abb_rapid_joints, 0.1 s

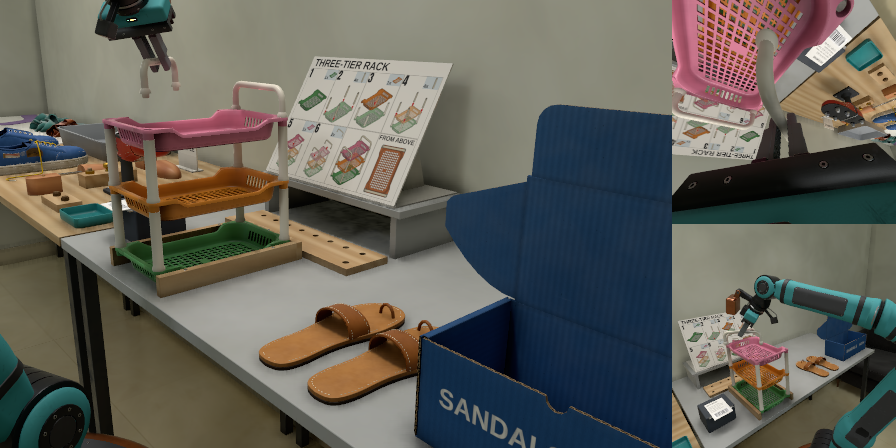R joints -37 -34 111 6 66 -24, 340 232 1144, 42 43 -80, -83 53 -15, 11. Base. Camera 91 -925 1195, 44 85 -29, 89 -46 1
MoveAbsJ [-36.5,-33.9,111.3,5.9,66.2,-24.5], vmax, fine, tool0;
g_MoveTo 10.9;
Set_base [0.0,0.0,0.0];

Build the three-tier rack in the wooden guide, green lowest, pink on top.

MoveAbsJ [-24.7,-36.6,113.1,21.4,73.2,-51.0], vmax, fine, tool0;
g_MoveTo 0.0;
Set_base [0.0,0.1,0.0];
